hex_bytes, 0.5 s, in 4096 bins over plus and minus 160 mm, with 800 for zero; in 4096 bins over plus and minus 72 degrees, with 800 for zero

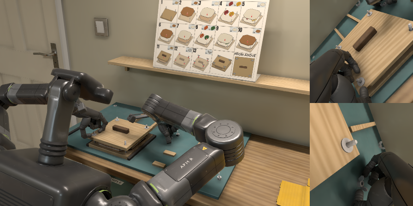R 62 568 974, 34 94 -4, 14 -1 99, 16, tips 17 25 106, 17 68 108, 6 44 74, -10 41 66, -21 39 60. L -232 521 925, 0 100 0, -70 0 -71, 17, tips 17 -25 107, 17 -70 107, 6 -44 70, -10 -40 62, -22 -41 56. Base. Camera 578, 0 39 92, 100 1 0

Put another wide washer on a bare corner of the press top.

800800800800800800D568008008007FE81080B8008008008008008008008008007FD7F8753800800800D3780080080080981A80A80080482280180780C7F87F9810800800800
